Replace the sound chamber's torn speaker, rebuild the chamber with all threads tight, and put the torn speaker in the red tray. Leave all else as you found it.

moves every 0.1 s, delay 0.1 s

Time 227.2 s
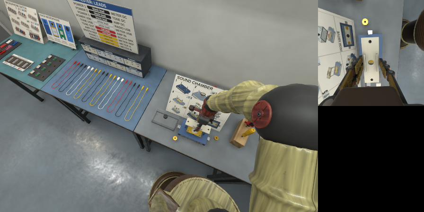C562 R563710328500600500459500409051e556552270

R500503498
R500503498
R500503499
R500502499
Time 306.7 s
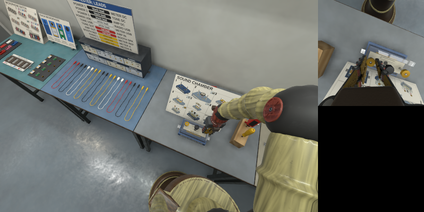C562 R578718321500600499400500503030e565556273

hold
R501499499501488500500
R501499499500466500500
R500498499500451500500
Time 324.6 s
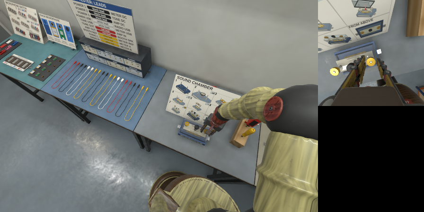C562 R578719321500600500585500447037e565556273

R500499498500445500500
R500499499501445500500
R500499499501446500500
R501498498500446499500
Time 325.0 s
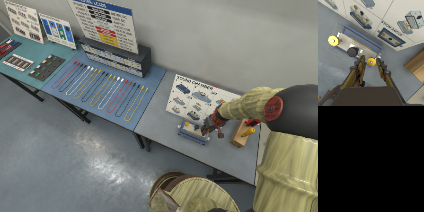C562 R578719321500600500596500526037e565556273

R500498498500445499500
R500498499500445500500
R500498499500445500500
R500498499500445500500
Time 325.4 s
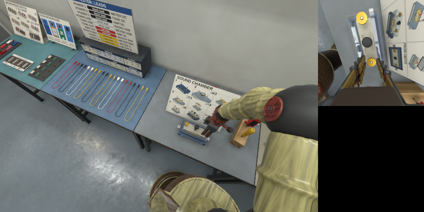C562 R578719321500600500546500589037e565556273

R500499499500446500500
R500499499500446500500
R500498498500445500500
R500498498500445500500
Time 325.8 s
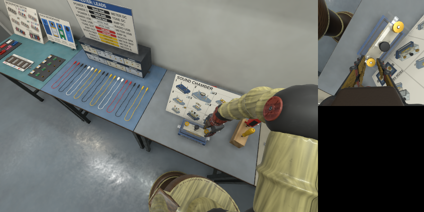C562 R578719321500600500466500594037e565557274

R500498499500449500500
R500499499501469500500
R500499499501489500500
hold
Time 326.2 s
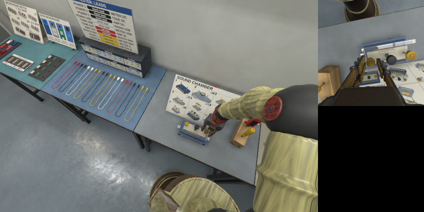C562 R578719321500600500414500551037e565557273

hold
R500498498500501500479
hold
hold
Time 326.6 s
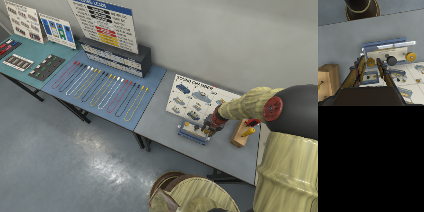C562 R578719321500600500413500550037e565556273

hold
hold
hold
hold
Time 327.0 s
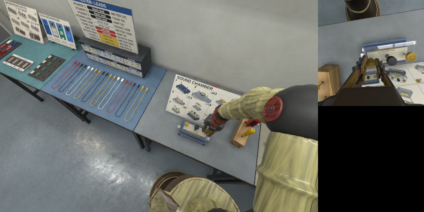C562 R578719321500600500413500550027e565556273

hold
R501498499500503500500
R501498499500521500500
R500498499500541500500
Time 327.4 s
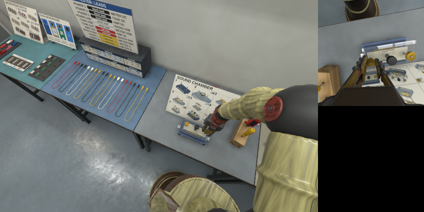C562 R578719321500600500416500555026e565556273

R501498499500550500500
R501498499500551500500
R501498498500551500500
R501498498500551500500
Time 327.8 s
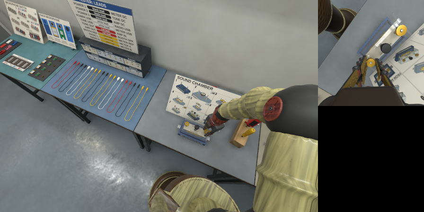C562 R578719321500600500475500597026e565557273

R501498498500551500500
R501498497500551500500
R501498497501552500500
R500498497501552500500
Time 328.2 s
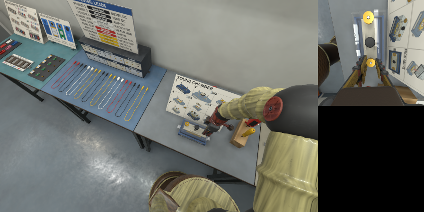C562 R578719321500600500550500586026e565557273

R500498497500551500500
R500498497500551500500
R500498496500551500500
R499498496500551500500
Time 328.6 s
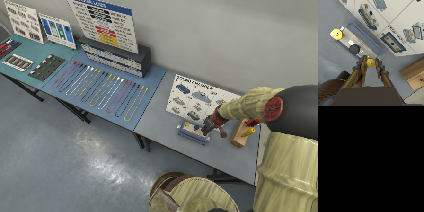C562 R578719321500600501597500526026e565556273

R499498496500551500500
R499498496500551501500
R499498497500551501500
R498498497500551501500
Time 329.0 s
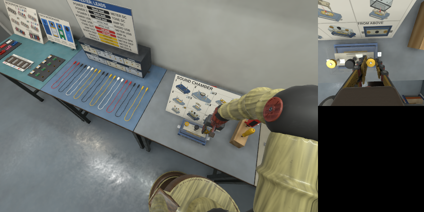C562 R578719321501600501587500451026e564556273

R498498497500551501500
R498498497500552501500
R498498498500552501500
R498498498500551501500
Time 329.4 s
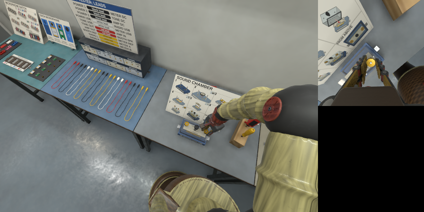C562 R578719321501600500528500404026e564557273

R498498498501551501500
R498498499501550501500
R498498499501544501500
R498498499501536501500
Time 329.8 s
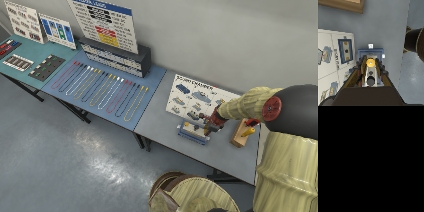C562 R578719321501600499455500411026e564557274

R499498499501529501500
R499498500501525500500
R499498500501521500500
R499498500501517500500
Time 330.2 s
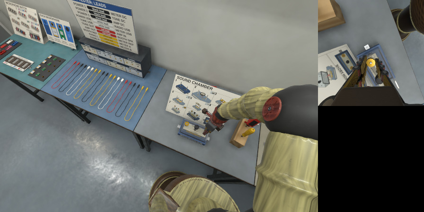C562 R578719321501600499422500437026e564557274

R499498500501510501500
hold
hold
R500498500500501500540
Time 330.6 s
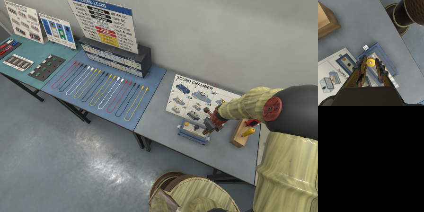C562 R578719321500600500415500447026e565557274

R500498500500501500540
R500498500500500500540
R500498499500500500540
R500498498500500501537
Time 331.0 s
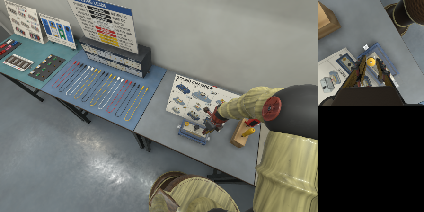C562 R578719321501600499415500447036e565557274

hold
hold
hold
hold
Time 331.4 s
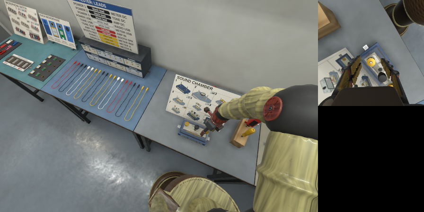C562 R578719321500600499415499448070e565557274

hold
R500498498
R500493498
R500488498
R500481498
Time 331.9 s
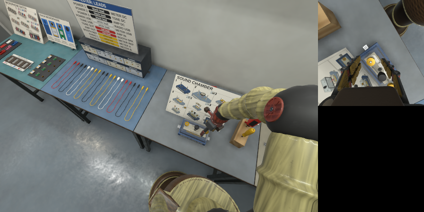C562 R578717321500600499415500448069e565556273

R499477496
R498474494
R496474490500500500500
R495473487
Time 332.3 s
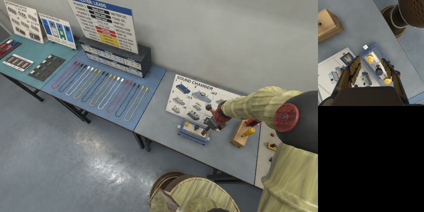C562 R577708319500600500415500448069e563550266

R494472483
R492471481
R491470478
R490469476
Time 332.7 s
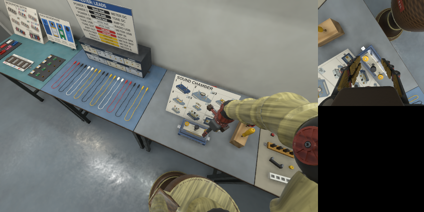C562 R574696313500600500415500448069e559543254

R490470476
R492476481
R494484487
R498492494
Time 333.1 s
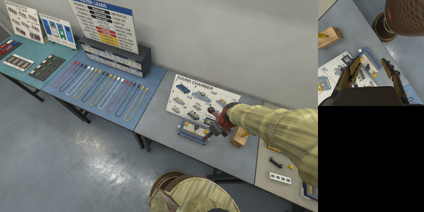C562 R571685305500600500415500448069e555536240

hold
hold
hold
hold
